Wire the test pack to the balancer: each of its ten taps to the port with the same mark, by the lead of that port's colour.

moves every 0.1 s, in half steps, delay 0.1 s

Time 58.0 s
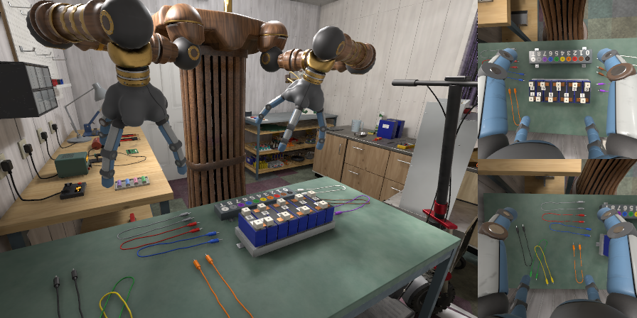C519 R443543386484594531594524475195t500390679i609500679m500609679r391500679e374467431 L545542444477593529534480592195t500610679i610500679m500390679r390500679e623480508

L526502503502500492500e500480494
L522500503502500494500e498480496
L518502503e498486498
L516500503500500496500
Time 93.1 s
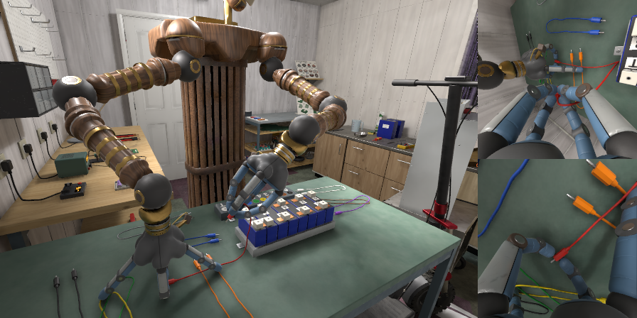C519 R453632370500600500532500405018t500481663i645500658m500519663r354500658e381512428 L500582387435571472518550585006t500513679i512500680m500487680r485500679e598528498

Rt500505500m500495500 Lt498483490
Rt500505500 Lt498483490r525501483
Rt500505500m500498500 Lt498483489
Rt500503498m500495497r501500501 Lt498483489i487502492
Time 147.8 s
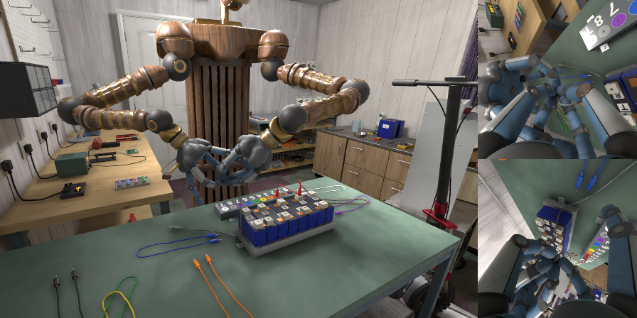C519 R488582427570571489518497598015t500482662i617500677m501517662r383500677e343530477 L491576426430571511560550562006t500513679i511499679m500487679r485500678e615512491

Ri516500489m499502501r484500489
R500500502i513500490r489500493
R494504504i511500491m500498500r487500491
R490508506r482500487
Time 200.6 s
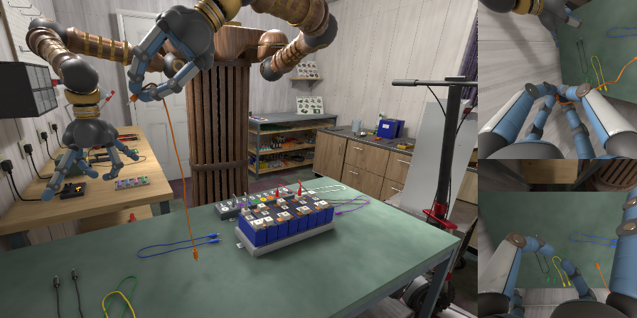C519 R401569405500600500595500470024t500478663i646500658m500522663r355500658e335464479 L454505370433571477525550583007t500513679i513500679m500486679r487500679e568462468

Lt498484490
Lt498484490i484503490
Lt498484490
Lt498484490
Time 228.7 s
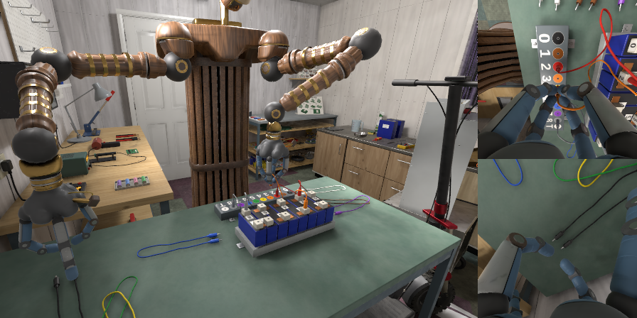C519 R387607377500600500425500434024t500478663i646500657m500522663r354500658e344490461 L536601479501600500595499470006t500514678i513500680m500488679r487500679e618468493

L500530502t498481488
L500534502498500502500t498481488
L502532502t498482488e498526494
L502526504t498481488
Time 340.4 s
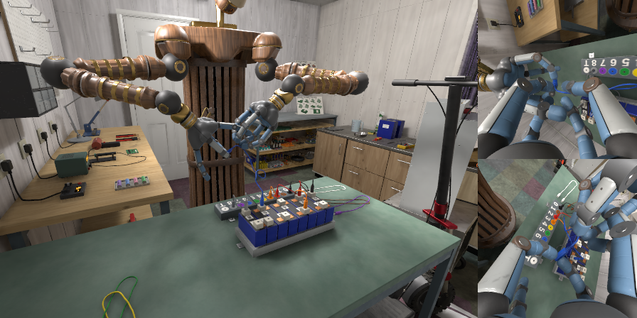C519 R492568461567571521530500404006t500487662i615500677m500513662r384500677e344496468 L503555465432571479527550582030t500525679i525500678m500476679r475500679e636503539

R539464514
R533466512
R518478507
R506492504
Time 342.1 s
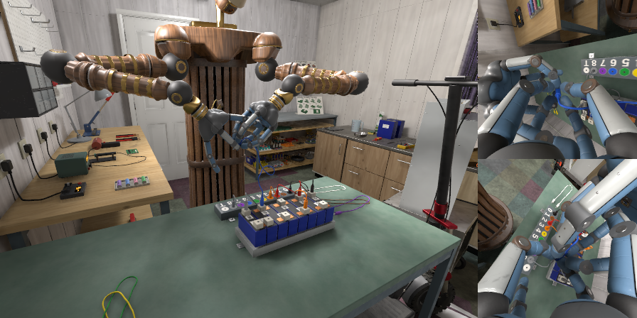C519 R500561464567571521529500404006t500487662i615500677m500513662r384500677e351491461 L503555465432571480527550582022t500521679i522500680m500479679r479500679e636503539

Lt500494500i494500500m500505500r506500500
Lt500494500i494500500m500506500r506500500
Lt500494499i493500499m500506499
Lt500499499i493500499m500506499r501501499
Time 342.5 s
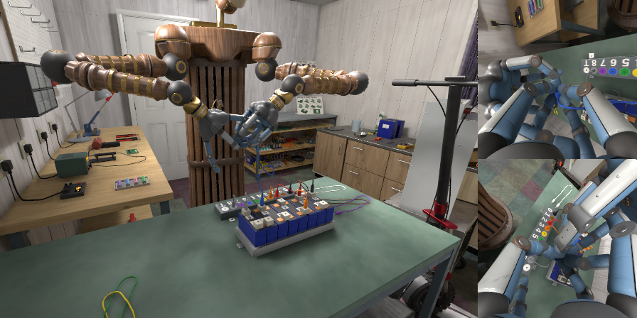C519 R500562463567571521529500404006t500487662i615500677m500513662r384500677e351491461 L503555465432571480527550582011t500515680i516500680m500484680r484499680e636503539

Li493500499m500502499
Lt500496498i496500498m500505498r506501497
Lt500488494i487500491m500514491r517500491
Lt500482490i478500484m500524485r527500484
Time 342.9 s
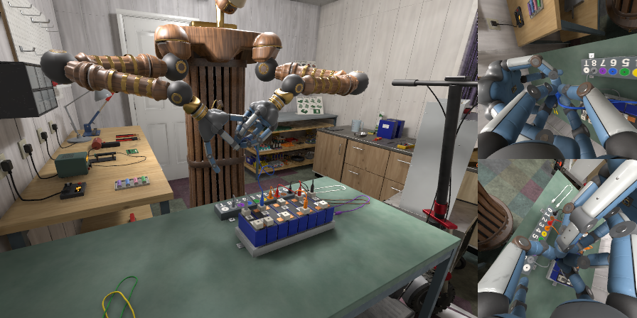C519 R500562464567571521529500404006t500487662i615500677m500513662r384500677e351491461 L503555465432571480527550582009t500514679i513500680m500485680r484500680e636503539

Lt500482489i476501483m500525483r527500483
Lm499525484r527500483
hold
Lt500482489i476501484m499526483r528501482
hold
Rt500506496m500491494 Lt500481488i475501483m499527482r529501481
Rt500501499m500498499 Li474501483
Rt500499500m500501500 Li474501482
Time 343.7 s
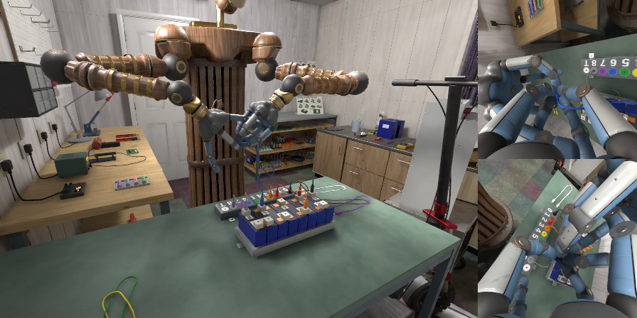C519 R500561464567571521529500404006t500487662i615500677m500513662r384500677e351491461 L503555465432571480527550582006t500513679i512499678m501487679r485499679e636503539

Rt500498500m500501500
Rt500498499m500502499
Rt500498499m500502499
Rt500493500i511500495m500507500r489500494 Lm498528481
Ri517500491m500507501r480500489
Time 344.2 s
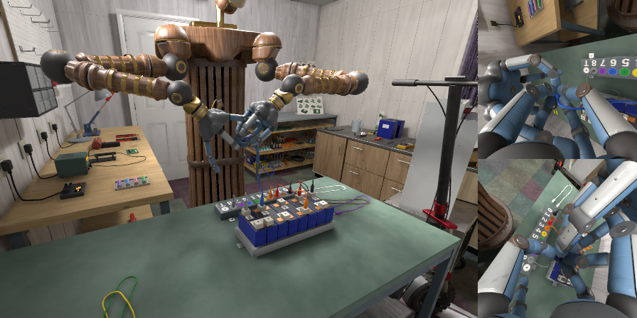C519 R500561464567571521529500404012t500483662i616500677m500515662r384500677e351491461 L503555465432571480527550582006t500513679i512499678m501487679r485499679e636503539

Rt500496501i521500488r480500488
Ri519500487r482500488
R498500502i514500491r488500491
R494504500i514500490r491500493
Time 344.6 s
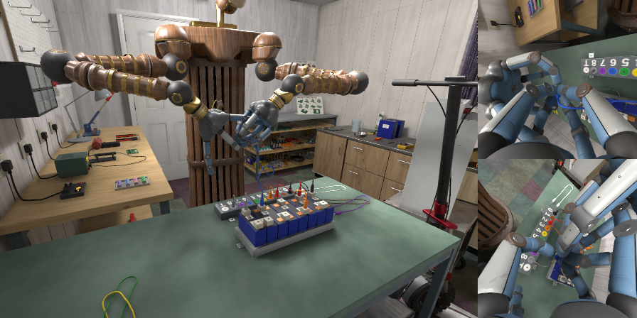C519 R500562463567571521529500404024t500478663i629500670m500522663r361500663e351491461 L503555465433571479527550582006t500513679i512499678m501487679r485499679e636503539

R488508499i513500490e490510508
R486512499i515500487e488514511
R480518497i516500486e487520515
R468528494i516500485r499500499e475528525
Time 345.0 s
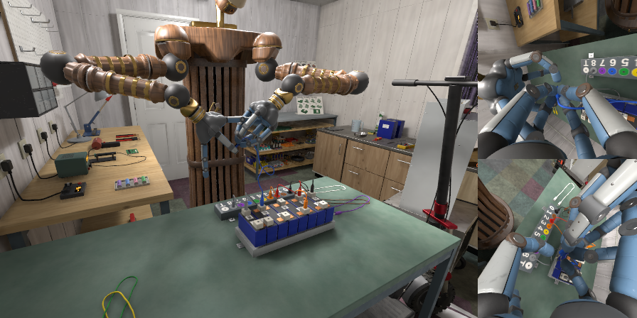C519 R497565463567571521529500404024t500478663i642500661m500522663r355500658e349492462 L503555465433571480528550582006t500513679i512499678m501487679r485499679e636503539

R451524490i507500493e464524538 L500504502498504498500i474502482m497527481r530500480
R435494487i498500503e456510550 L502514504491512488500
R425462481i494500506e449490558 L504524504485522477500
R423438478 L506536504479534469500
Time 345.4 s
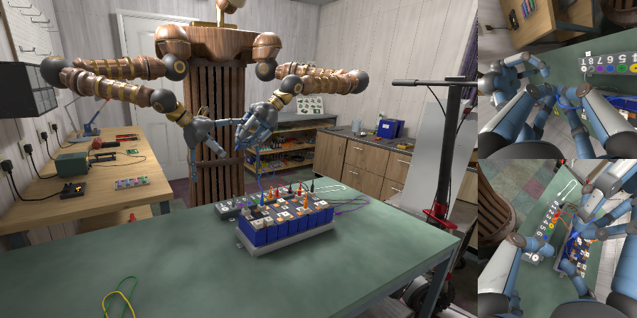C519 R485566459568571520529500404024t500478663i650500654m500522663r354500658e341495471 L504558465436574481536551578006t500513679i512500678m500487679r485499679e636502537

R430436467496496504500 L510544504476544463500
R443458447483484513500 L512548503478548459500e465450440
R460484422471472523500 L512550503480550459500e457444434
R476508405463462530500e557440429 L512550501484552461500e453452432
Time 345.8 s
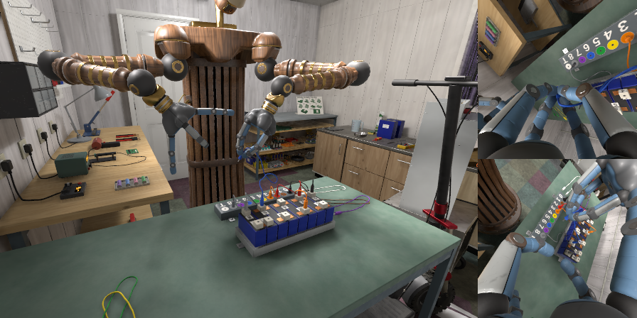C519 R471556449562576519537493407024t500478663i646500657m500522663r354500657e333489480 L506569465454588486572546551006t500513679i512500678m500487679r485499679e630493527

R485522395462456534500e572440417 L512550503486552463500e445460437
R487526392464452538500e586446412 L512548505490554462500
R485526395466450540500e592456416 L510546506494556462500
R485526395468450540500e598456421 L508546506496558464500
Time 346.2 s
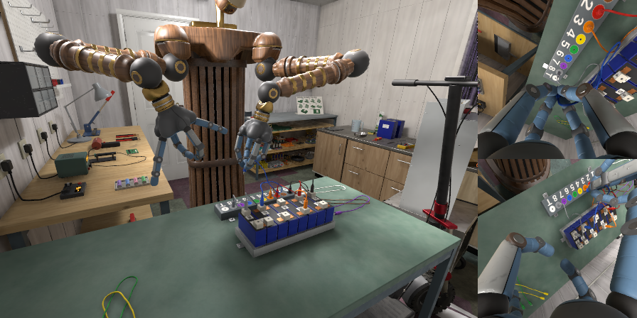C519 R466562425536593512569483429024t500478663i646500657m500522663r354500657e347478465 L510580466476597494596524512006t500513679i512500678m500487679r485499679e619483513

R485526401474452537500e599464429 L508548506498554466500
R490520414480456535500 L508552506503546472500
R493516432485466529500 L506558504503534480500t499481488i475502483m496527482
R496512452489476523500 L504560504502516490500
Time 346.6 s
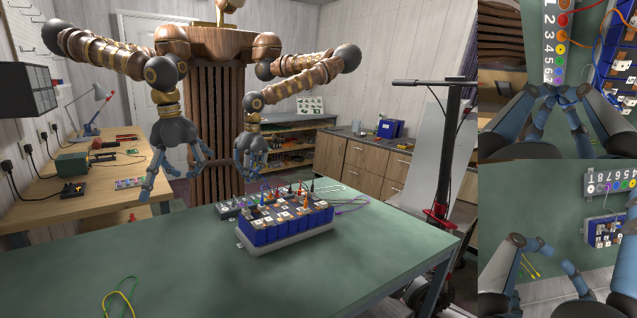C519 R462568404509600504592494460024t500478663i646500657m500522663r354500657e365471452 L512592466497600500596502473006t500513679i512500678m500487679r485499679e605480500

R499506472493484514500 L502550506
R502498490 L502524504498500500500
hold
hold
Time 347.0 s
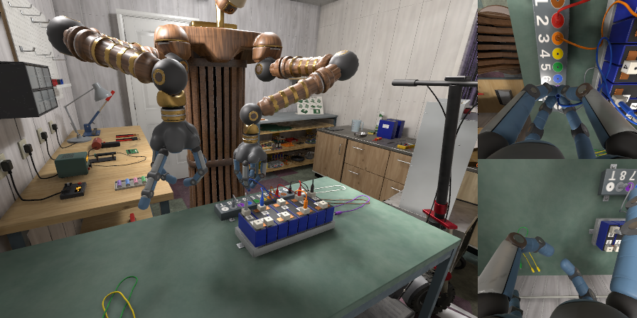C519 R461569398501600501595500470024t500478663i646500657m500522663r354500657e373470447 L512601466500600500595500469006t500513679i512500678m500487679r485499679e601486497

R502500502498500502500
hold
L502500502
hold
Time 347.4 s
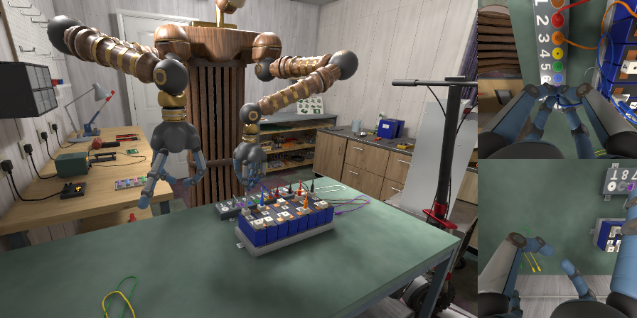C519 R461570398500600500595500470024t500478663i646500657m500522663r354500657e373470447 L512601466500600500595500469006t500513679i512500678m500487679r485499679e601486497

hold
R502496506
hold
R502496504
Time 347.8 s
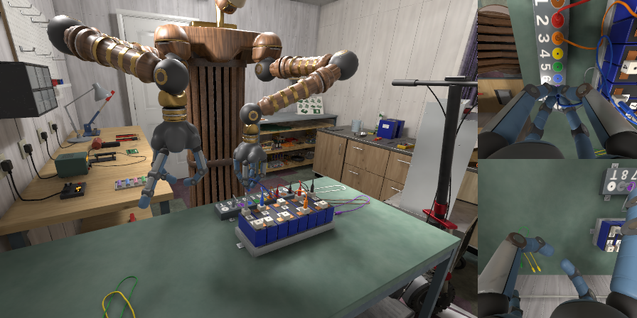C519 R461569398500600500595500470024t500478663i646500657m500522663r354500657e373470447 L512601466500600500595500469006t500513679i512500678m500487679r485499679e601486497

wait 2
L502512502
L502528502e494520496
L500534504e492518494
L500532504
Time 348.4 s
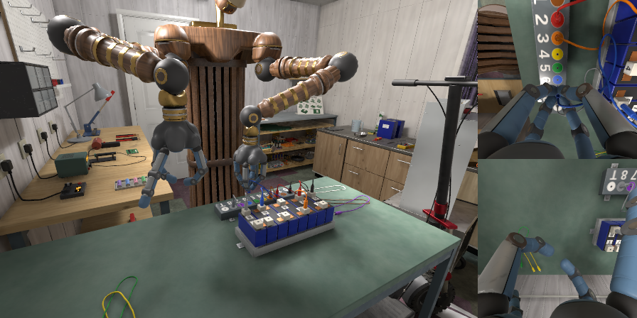C519 R461569398500600500595500470024t500478663i646500657m500522663r354500657e373470447 L512604466500600500595500469006t500513679i512500678m500487679r485499679e601488496

L500528504t499480487i475503483r530501480
L500522502t499480487
L502516502t499480487
L502512502t499480487
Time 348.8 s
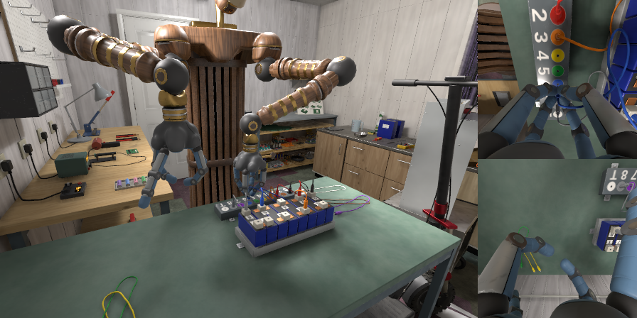C519 R461569398500600500595500470024t500478663i646500657m500522663r354500657e373470447 L512611466500600500595500469006t500513679i512500678m500487679r485500679e600492496

L502510504t499480487
L500508504t499480487
Lt499480488i476503484
hold
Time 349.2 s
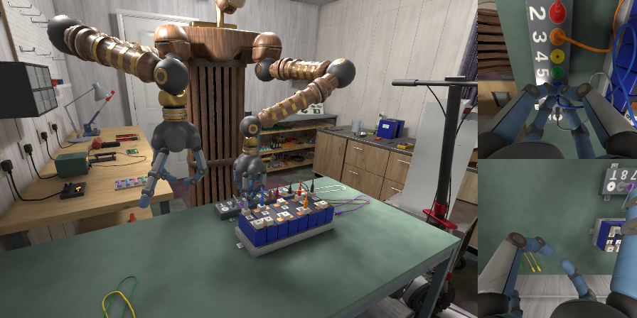C519 R461569398500600500595500470024t500478663i646500657m500522663r354500657e373470447 L512613466500600500595500469006t500513678i511500678m500487679r485500679e600494496

hold
L502510504
L502516504
L500520504t499480487m495526482
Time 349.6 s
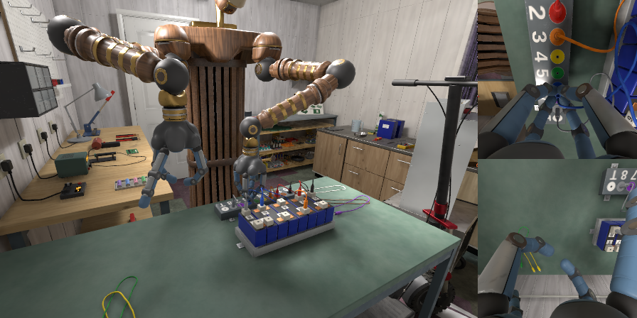C519 R461569398500600500595500470024t500478663i646500657m500522663r354500657e373470447 L512614466500600500595500469006t500512679i512500678m500487679r485500679e600494496

L500524504t499480487
L502530504t500481488i473500482m500528482
L502530504
hold
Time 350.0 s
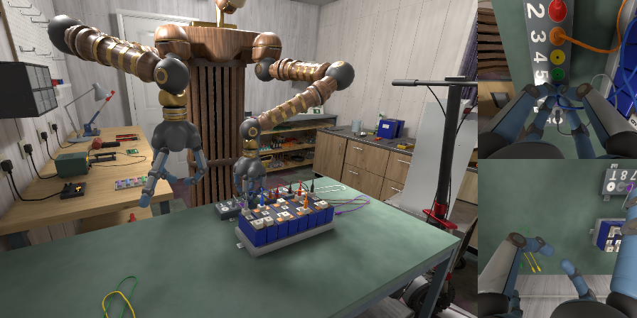C519 R461569398500600500595500470024t500478663i646500657m500522663r354500657e374470447 L512616466500600499595500469005t500512678i511500678m501487678r486500679e599496496

L500530504
hold
hold
L502518504e496508498
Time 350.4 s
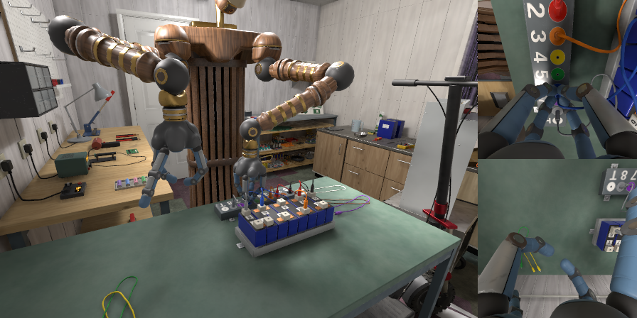C519 R461569398500600500595500470024t500478663i646500657m500522663r354500657e374470447 L512616466500600499595500469005t500513679i512500678m501487678r486500679e599497496

L502508504e498498498
L500504504
L500500504
L500496504
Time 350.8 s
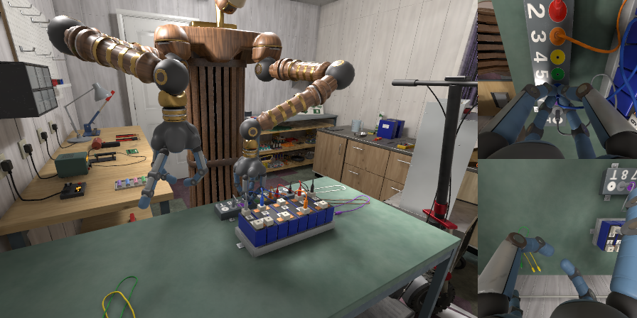C519 R461569398500600500595500469024t500478663i646500657m500522663r354500657e374470447 L512616466500600500595500469006t500513679i512500678m501487679r486500679e599495495

hold
L500496504
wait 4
L502494504
hold
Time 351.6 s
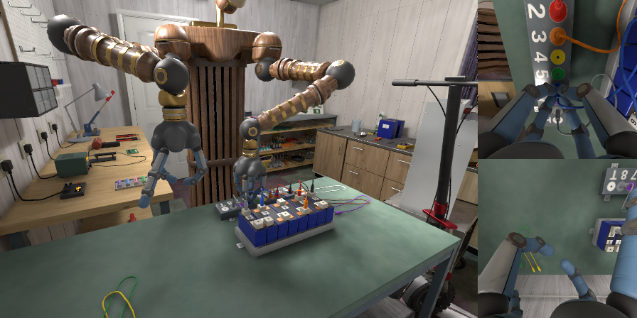C519 R461569398500600500595500470024t500478663i646500657m500522663r354500657e373469447 L512615466500600500595500469006t500513679i512500679m501487679r486500679e599495496

hold
L500498504t500485491i479500486m499521486r523500486
L500500504t500495497i493500496m500508496r508500496
L502502504t500501500i501500500m500499500r499500500
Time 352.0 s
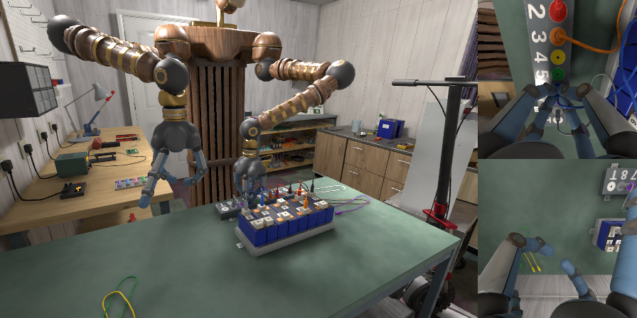C519 R461569398500600500595500470024t500478663i646500657m500522663r354500657e373469447 L512615467500600500595500469006t500513679i512500679m501487679r485500679e599495496

L502498502t500501500i501500500m500499500r499500500
L502484502t500501500i502500500m500498500r498500500
L502468502t500502499i502500499m500498499r498500499
L502460504t500505499i506500499m500495499r495500499
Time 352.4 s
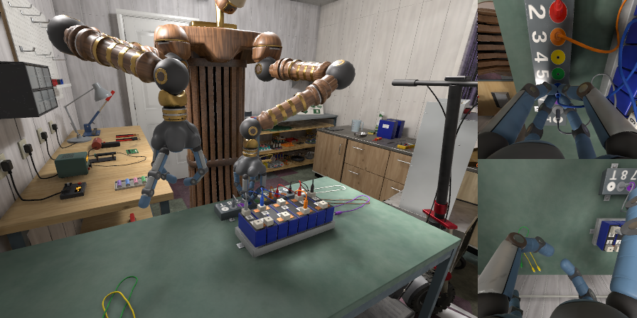C519 R461569398500600500595500470024t500478663i646500657m500522663r354500657e373470447 L512614467500600500595500469011t500515679i514500679m501485680r483500680e600495496

L502458504t500509500i511500500m500490500r492500500
L500446502m499491500r493500500e506464502
Re506508496 L500430502e506452504
L504418502t500502500e512446509
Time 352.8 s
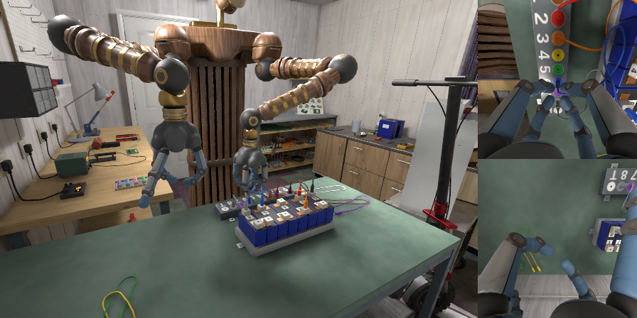C519 R461569398500600500595500470024t500478663i646500657m500522663r354500657e373470447 L512604467500600500595500469026t500523679i522500678m501478678r477500679e601488497

L510414508e517444515
L537426520e538450532
L566440535e561456553
L588452544e573456571
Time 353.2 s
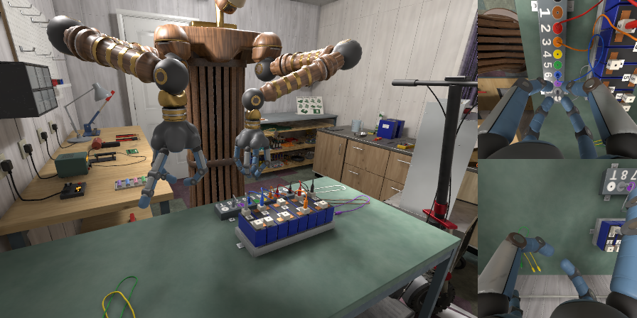C519 R461569398500600500595500470024t500478663i646500657m500522663r354500657e373470447 L516586468500600499595500469030t500525679i525500679m500475678r475500679e606475501

Re506500498 L596460548e576462581
L598464547e572464587
L596464548e568462593
L588466546e560466593
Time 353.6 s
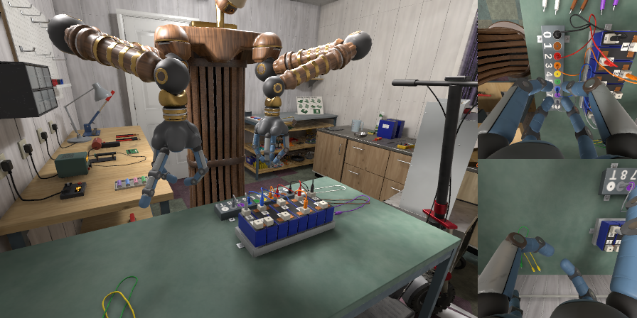C519 R462569398500600500595500470024t500478663i646500657m500522663r354500657e374469447 L536577478500600499595500469030t500525679i525500679m500475678r475500679e622465520

L580468540e550472588
L562476531e533478567
L543484522e520484545
L521492511e509494520
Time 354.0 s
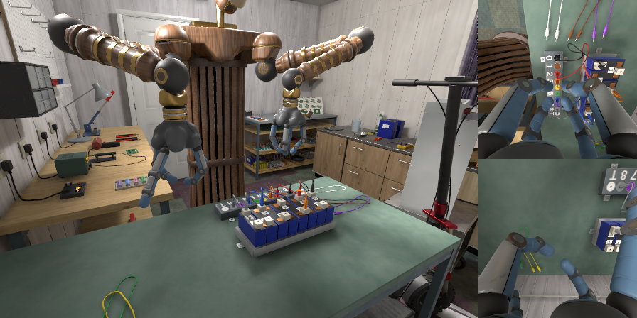C519 R461569398500600500595500469024t500478663i646500657m500522663r354500657e373469447 L553570487500600499595500469030t500525679i525500679m500475678r475500679e633458540

Le500500500
L500500502
hold
hold
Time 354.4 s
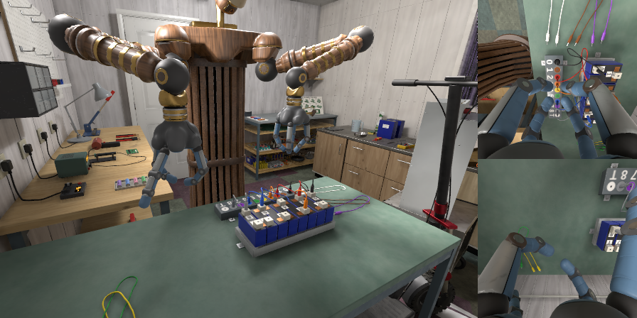C519 R462569398500600500595500469024t500478663i646500657m500522663r354500657e374469447 L556569488500600500595500469030t500525679i525500679m500475678r475500679e634457543

hold
L500500502
hold
L498502502
L498500502
hold
